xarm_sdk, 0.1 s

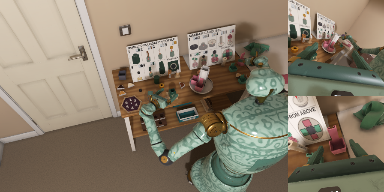R 711 -410 77, 79 -4 -62, -5 -100 0, 83. L 425 361 263, 51 -86 -7, -80 -51 31, 110. Base. Camera -335 668 1338, 58 -11 -80, -25 -97 -5
right.set_servo_cartesian([711.0, -410.5, 76.6, 179.6, -51.9, -2.6])
right.set_gripper_position(645)
left.set_servo_cartesian([425.5, 360.9, 262.8, 102.6, -71.2, 18.9])
left.set_gripper_position(850)
base.move(0.0, 0.0, 0.0)

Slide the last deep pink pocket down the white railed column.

right.set_servo_cartesian([724.3, -411.8, 47.2, 179.6, -52.5, -2.6])
right.set_gripper_position(649)
left.set_servo_cartesian([425.7, 360.9, 262.6, 102.6, -71.2, 18.9])
base.move(0.0, -0.1, 0.0)
